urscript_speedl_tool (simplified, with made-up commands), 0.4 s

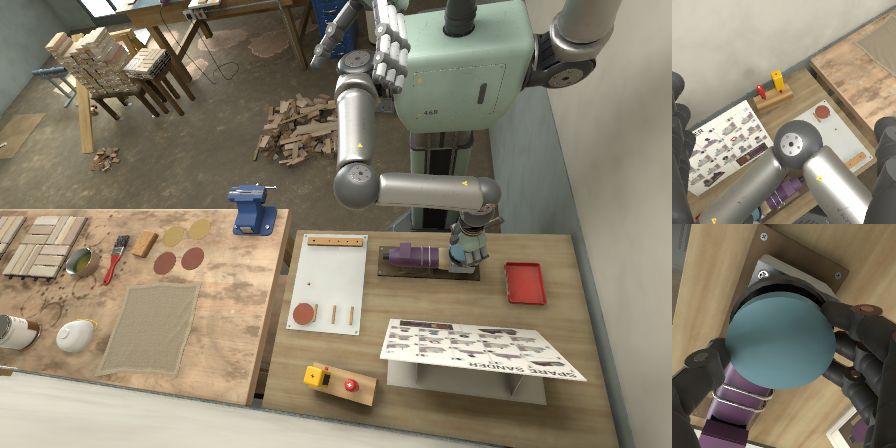R 193 970 421, 0 100 1, 38 1 -92, 67, tips 0 -45 145, 23 33 146, 0 40 146, -23 33 146. L -43 313 443, -47 61 -64, -73 15 67, 126, tips 0 76 145, 23 -74 147, 0 -74 147, -23 -74 147. Base. Camera 1087, -18 85 49, 98 21 0

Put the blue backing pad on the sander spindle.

right: speedl(in_tool([0.001, -0.001, 0.002, 0.00, 0.00, 0.00]), a=5)
right: rq_move(99)
right: set_thumb([0.000, -0.060, 0.004])
right: set_index([0.000, 0.043, 0.005])
right: set_middle([0.000, 0.041, 0.002])
right: set_ring([0.000, 0.043, 0.005])
left: speedl(in_tool([0.000, 0.000, 0.000, 0.00, 0.00, 0.00]), a=5)
left: rq_move(0)
left: set_thumb([0.000, 0.000, 0.000])
left: set_index([0.000, 0.000, 0.000])
left: set_middle([0.000, 0.000, 0.000])
left: set_ring([0.000, 0.000, 0.000])
set_base([0.000, 0.000, 0.000])
